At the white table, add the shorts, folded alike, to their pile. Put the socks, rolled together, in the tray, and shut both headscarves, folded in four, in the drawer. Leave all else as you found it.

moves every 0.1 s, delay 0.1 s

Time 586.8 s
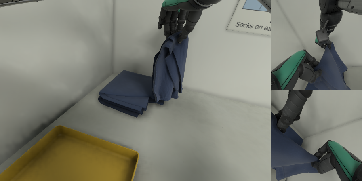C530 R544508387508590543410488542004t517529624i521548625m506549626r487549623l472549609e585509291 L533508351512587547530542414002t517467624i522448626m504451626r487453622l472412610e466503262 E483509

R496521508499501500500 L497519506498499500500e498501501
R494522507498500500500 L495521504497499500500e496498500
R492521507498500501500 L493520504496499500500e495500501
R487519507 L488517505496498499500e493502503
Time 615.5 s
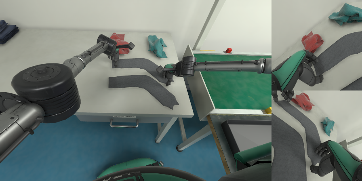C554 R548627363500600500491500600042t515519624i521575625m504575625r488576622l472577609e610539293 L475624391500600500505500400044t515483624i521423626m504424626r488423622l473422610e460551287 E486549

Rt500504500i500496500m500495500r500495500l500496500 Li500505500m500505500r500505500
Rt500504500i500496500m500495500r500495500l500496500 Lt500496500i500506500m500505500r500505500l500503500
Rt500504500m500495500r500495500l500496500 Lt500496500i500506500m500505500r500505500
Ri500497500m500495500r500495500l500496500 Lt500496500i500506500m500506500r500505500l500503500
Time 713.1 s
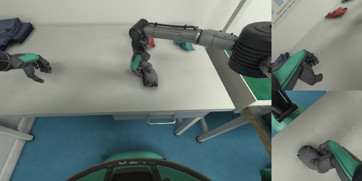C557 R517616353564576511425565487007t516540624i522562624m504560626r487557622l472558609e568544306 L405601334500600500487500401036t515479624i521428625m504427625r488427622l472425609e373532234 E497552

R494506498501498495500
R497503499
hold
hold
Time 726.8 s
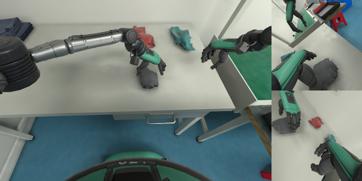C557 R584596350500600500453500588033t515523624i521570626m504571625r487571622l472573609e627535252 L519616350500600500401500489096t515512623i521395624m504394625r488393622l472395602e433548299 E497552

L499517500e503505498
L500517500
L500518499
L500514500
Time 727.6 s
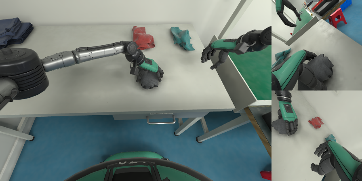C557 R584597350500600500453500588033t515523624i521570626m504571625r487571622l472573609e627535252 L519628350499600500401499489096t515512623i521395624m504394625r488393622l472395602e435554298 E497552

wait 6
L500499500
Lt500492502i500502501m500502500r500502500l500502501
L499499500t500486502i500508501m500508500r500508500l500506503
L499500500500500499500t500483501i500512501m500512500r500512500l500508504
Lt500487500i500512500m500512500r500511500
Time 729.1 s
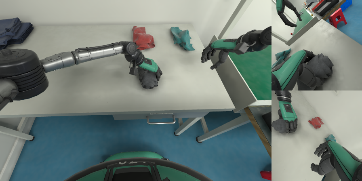C557 R584597350500600500453500588033t515523624i521570626m504571625r487571622l472573609e627535252 L519628350500600500401500489061t515489624i521414626m504413625r488411622l472405607e435554298 E497552

Lt500492500i500512500m500512500r500512500l500509500
Lt500499500i500505500m500505500r500511500l500511500
Lt500498500i500506500m500505500r500505500l500512500
Lt501492498i500506499m500503499r500506500l500510500
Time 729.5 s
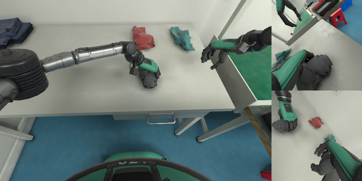C557 R584597350500600500453500588033t515523624i521570626m504571625r487571622l472573609e627535252 L518628350500600500401500489037t515479625i521426626m504426625r488425622l473420609e435554298 E497552

Lt502479494i500513497m500506498r500505500l500506500
Lt503471491i499516496m500508498r500506500l500505500
Lt502481494i500511497r500504500l500504500
Lt500493499i500506499r500505500l500504500
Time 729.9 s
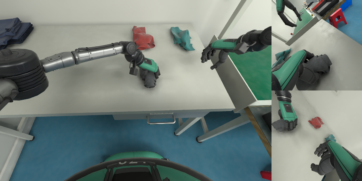C557 R584597350500600500453500588033t515523624i521570626m504571625r487571622l472573609e627535252 L518628350500600500401500489016t516464621i521435624m504432624r488431622l473430609e435554298 E497552

L499499500t500499501i500504500m500502501l500504500
Lt500501501i500503500r500505499
L499500500t500501501l500503500
L499500500t499501501r500504500l500503500
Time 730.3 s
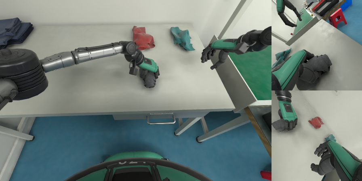C557 R584597350500600500453500588033t515523624i521570626m504571625r487571622l472573609e627535252 L518627350500600500401500489016t516466623i521435625m504434625r488436622l472435609e435554298 E497552

Lt499501500i500502500r500503500
L499500500t499501500l500502500
L499500499
Li500501500r500502500
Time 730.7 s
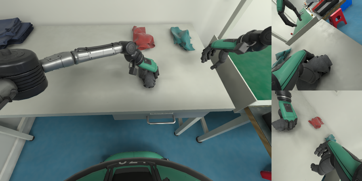C557 R584597350500600500453500588033t515523624i521570626m504571625r487571622l472573609e627535252 L518628350500600500401500489019t516470624i521436625m504435625r488439622l472438609e434554297 E497552

L499500500t499500500
L499500500
L499500500
hold
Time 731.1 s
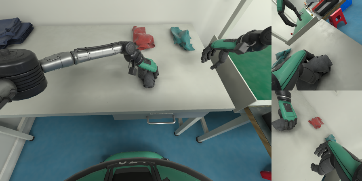C557 R584597350500600500453500588033t515523624i521570626m504571625r487571622l472573609e627535252 L518628350500600500401500489021t515471624i521436625m504435625r488440622l472438609e434554297 E497552

L499500500
hold
L499500500i499500500
L499500500t500500501
hold
L499499500t500499500i501501500
L498499500l500501500
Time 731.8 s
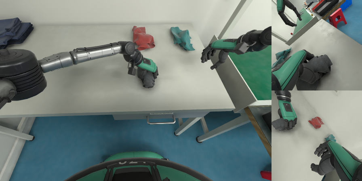C557 R584597350500600500453500588033t515523624i521570626m504571625r487571622l472573609e627535252 L517628350500600500401500489022t515472625i520435625m504435625r488440622l472438609e434554297 E497552

Lr500502499
hold
hold
Lr500501500
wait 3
L499496499
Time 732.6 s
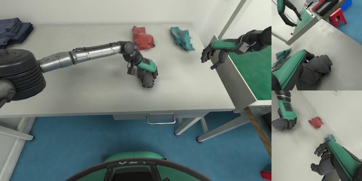C557 R584597350500600500453500588033t515523624i521570626m504571625r487571622l472573609e627535252 L517627350500600500401500489021t515472625i521436625m504435625r487441622l472439609e433554297 E497552

L499491499
L498485500
L498481500
L498479499e493486503
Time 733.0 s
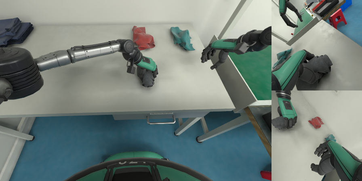C557 R584597350500600500453500588033t515523624i521570626m504571625r487571622l472573609e627535252 L516624350500600500401500489021t515472625i521436625m504435625r487441622l472439609e432553297 E497552

L497479499
L495479499
L494480498
L494480498
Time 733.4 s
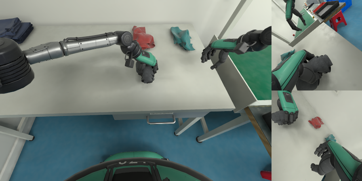C557 R584597350500600500453500588033t515523624i521570626m504571625r487571622l472573609e627535252 L515616350500600500401500489021t515472625i521436625m504435625r487441622l472439609e429548298 E497552

L493480498500500501500
L493480498
L494480498
L495484498
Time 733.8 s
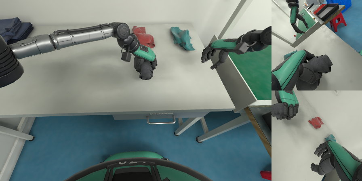C557 R584597350500600500453500588033t515523624i521570626m504571625r487571622l472573609e627535252 L512608349500600500401500489021t515472625i521436625m504435625r487441622l472439609e425544298 E497552

L496488499
L497493500
hold
hold
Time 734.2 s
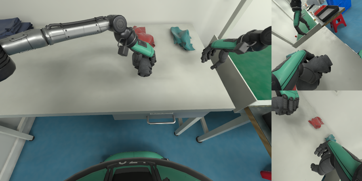C557 R584597350500600500453500588033t515523624i521570626m504571625r487571622l472573609e628535252 L511603349500600500401500489021t515472625i521436625m504435625r487441622l472439609e422542298 E497552

hold
hold
R499500499 L493499498500497500500
R497500497500501500500 L483499497500493500500e482493494
R494500495500502500500 L471498496500488500500e471491489
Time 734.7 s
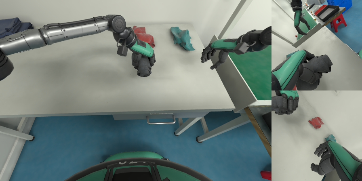C557 R583597349500600500453500588033t515523624i521570626m504571625r487571622l472573609e627535252 L509603348500600500401499487021t515472625i521436625m504435625r487441622l472439609e421542297 E497552

R493499494500502500500 L464498495500485499500e464489484
R492499493500502500500 L460497494500483499500
R492499493500502500500 L459498494500483500500
R492500494500502500500 L459497495500483501500
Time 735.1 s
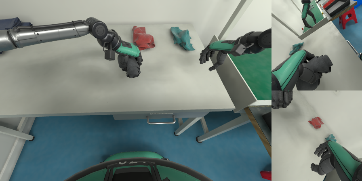C557 R581597347500600500456500590033t515523624i521570626m504571625r487571622l472573609e628535251 L495602346501600500406501467021t515472625i521436625m504435625r487441622l472439609e408538292 E497552

R493500494500503500500 L459498494500483500500
R493500494 L460497495500483500500
R492500493500502500500 L460498494500484500500
R492500493500502500500 L460497495500484500500e476492474
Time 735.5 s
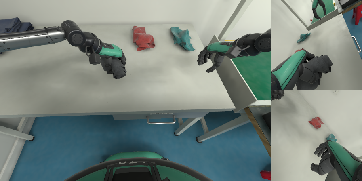C557 R578597345500600500458500591033t515523624i521570626m504571625r487571622l472573609e628534250 L479601344500600500416500446021t515472625i521436625m504435625r487441622l472439609e395535282 E497552

R493500494500503500500 L459498494499483500500
R493499494 L459498494499483501500
R493500494500502500500 L460500494500484501500
R492499494500502500500 L460500495500484500500
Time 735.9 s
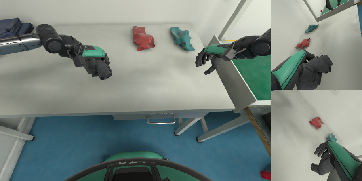C557 R575597343500600500461500592033t515523624i521570626m504571625r487571622l472573609e628534250 L462601342500600500431500428021t515472625i521436625m504435625r487441622l472439609e386533271 E497552

R492499494500503500500 L459500495500484500500
R492499493 L459499495500484500500
R493500493500502500500 L460499494500484500500
R493500494500502500500 L460499494500484500500
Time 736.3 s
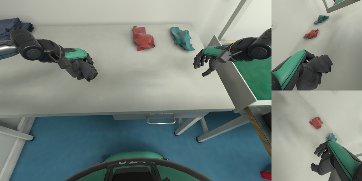C557 R572597340500600500464500593033t515523624i521570626m504571625r487571622l472573609e628534249 L446601339500600500448500414021t515472625i521436625m504435625r487441622l472439609e379533259 E497552

R493500494500503500500 L460500494500484501500
R492500494 L459500495500485501500
R492500494500502500500 L461500495499485500500
R493499495 L468500496500487500500
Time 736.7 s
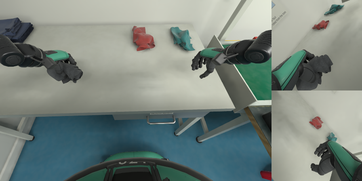C557 R569597338500600500467500595033t515523624i521570626m504571625r487571622l472573609e628534249 L430601337500600500468500405021t515472625i521436625m504435625r487441622l472439609e375533248 E497552

R495499496500502500500 L476500497500490500500
L487500498
hold
hold
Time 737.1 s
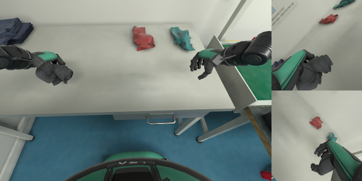C557 R567597336500600500470500595033t515523624i521570626m504571625r487571622l472573609e628534249 L421601336500600500479500402021t515472625i521436625m504435625r487441622l472439609e374533242 E497552

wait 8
L500499500
hold
hold
hold
hold
hold
hold
hold
Le501505499
L501500500
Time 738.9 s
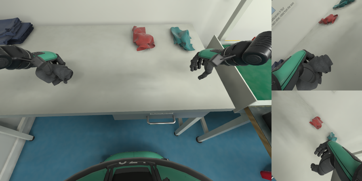C557 R567597336500600500469500595033t515523624i521570626m504571625r487571622l472573609e628534249 L421601336500600500479500402021t515472625i521436625m504435625r487441622l472439609e374533242 E497552

Le500507497
hold
Le501509498
hold
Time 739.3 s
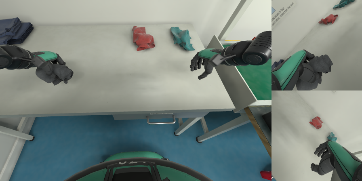C557 R567597336500600500469500595033t515523624i521570626m504571625r487571622l472573609e628534249 L421601336500600500479500402021t515472625i521436625m504435625r487441622l472439609e374535241 E497552

L500501499500499500500e500510496
Le500510496
hold
L499499500e501508498
